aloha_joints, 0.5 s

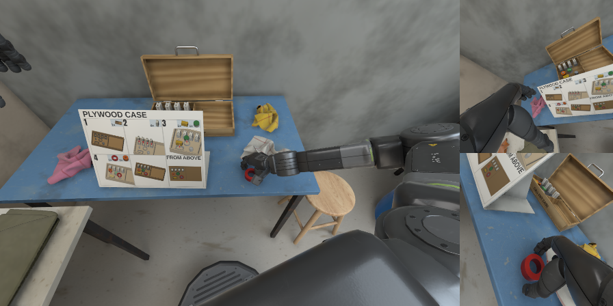R joints 59 66 -99 113 -163 38 -109, 410 -266 19, 6 1 -100, 97 25 6, 72, tips 15 3 124, 24 90 125, 7 90 125, -10 40 66, -21 39 60. L joints 101 42 -55 104 74 -110 54, 456 195 496, 0 0 -100, -100 0 0, 96, tips 15 12 123, 21 -106 124, 4 -106 125, -13 -107 122, -28 -104 102. Torso joints 341. Base. Head -22 50. Camera 69 -30 648, 59 -24 -77, -37 -93 0
[1.764, 0.728, -0.952, 1.818, 1.295, -1.926, 0.936, 1.00, 0.015, 0.012, 0.123, 0.021, -0.106, 0.124, 0.004, -0.106, 0.125, -0.013, -0.107, 0.122, -0.028, -0.104, 0.102, 1.023, 1.156, -1.719, 1.975, -2.853, 0.659, -1.909, 0.75, 0.015, 0.003, 0.124, 0.024, 0.090, 0.125, 0.007, 0.090, 0.125, -0.010, 0.040, 0.066, -0.021, 0.039, 0.060, 0.341, 0.000, 0.000, 0.000, -0.384, 0.872]

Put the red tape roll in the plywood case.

[1.764, 0.727, -0.952, 1.817, 1.296, -1.927, 0.936, 1.00, 0.015, 0.012, 0.123, 0.021, -0.106, 0.124, 0.004, -0.106, 0.125, -0.013, -0.107, 0.122, -0.028, -0.104, 0.102, 1.023, 1.160, -1.719, 1.972, -2.857, 0.646, -1.902, 0.58, 0.015, 0.012, 0.124, 0.024, 0.081, 0.125, 0.007, 0.081, 0.125, -0.010, 0.040, 0.066, -0.021, 0.039, 0.060, 0.341, 0.000, 0.000, 0.000, -0.384, 0.872]
